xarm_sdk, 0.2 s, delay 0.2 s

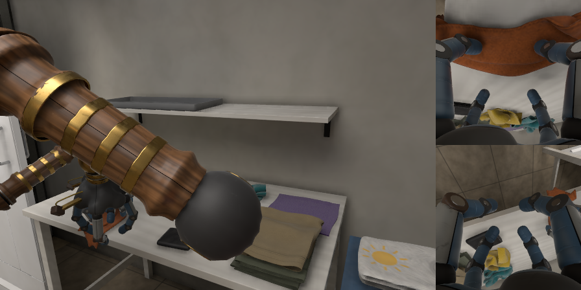R 392 -138 129, 20 24 -95, 80 52 30, 56, tips 0 -38 179, 38 0 179, 0 38 179, -38 0 179. L 606 82 36, 16 -26 -95, 27 94 -21, 115, tips 0 68 179, 68 0 179, 0 -67 179, -68 0 179. Base. Camera -96 -759 545, 85 46 -25, 47 -88 -3
right.set_servo_cartesian([391.9, -138.5, 128.5, 162.2, -4.8, 124.9])
right.set_gripper_position(242)
right.move_thumb(0.0, -37.6, 178.7)
right.move_index(37.8, -0.4, 179.1)
right.move_middle(0.4, 37.6, 178.9)
right.move_ring(-37.6, 0.0, 178.6)
left.set_servo_cartesian([606.3, 82.1, 36.4, -167.4, 12.8, 167.1])
left.set_gripper_position(500)
left.move_thumb(0.0, 67.5, 179.2)
left.move_index(67.9, 0.1, 178.7)
left.move_middle(0.0, -67.1, 178.7)
left.move_ring(-67.6, 0.0, 178.9)
base.move(0.0, 0.0, 0.0)

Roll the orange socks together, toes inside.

right.set_servo_cartesian([391.8, -138.4, 128.6, 162.2, -4.8, 124.9])
right.set_gripper_position(241)
right.move_thumb(0.0, -37.9, 178.8)
right.move_index(37.7, -0.1, 179.3)
right.move_middle(0.4, 37.5, 178.9)
right.move_ring(-37.7, 0.0, 178.6)
left.set_servo_cartesian([606.6, 82.3, 36.3, -167.4, 12.9, 167.1])
left.set_gripper_position(502)
left.move_thumb(0.0, 67.6, 179.3)
left.move_index(68.6, 0.5, 178.8)
left.move_middle(0.0, -67.5, 178.7)
